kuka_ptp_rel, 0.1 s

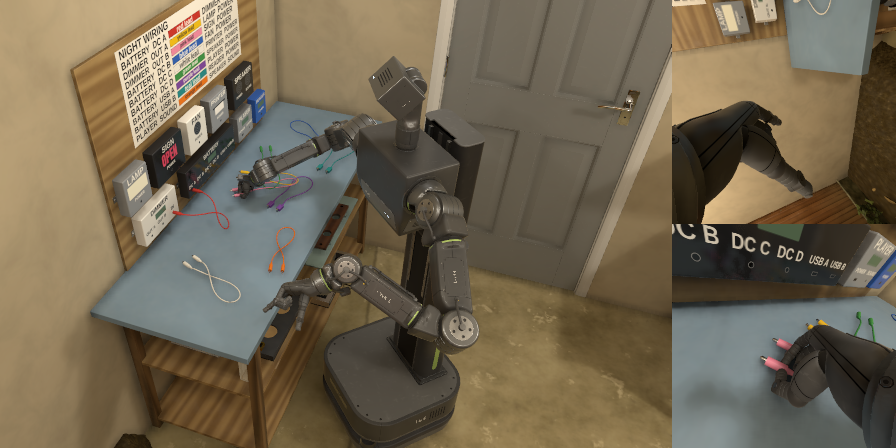R joints -30 55 13 100 12 -67 119, 358 -587 761, 37 -3 -93, -11 -99 -1, 0, tips 15 30 90, 15 48 92, 6 36 57, -8 34 51, -17 33 46. L joints 27 58 -27 134 29 -64 -23, 520 238 1011, 71 41 -57, -50 87 0, 61, tips 13 11 103, 13 -89 104, 5 -37 62, -9 -33 56, -18 -33 51. Torso joints 710. Base. Camera 862 1162 2120, -36 -68 -64, -90 44 3

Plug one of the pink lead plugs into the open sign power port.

R: PTP_REL {A1 -2.35, A2 0.35, A3 2.63, A4 2.00, A5 1.17, A6 0.23, A7 -0.04}
L: PTP_REL {A1 -0.08, A2 0.01, A3 0.00, A4 0.01, A5 -0.06, A6 0.05, A7 0.02}
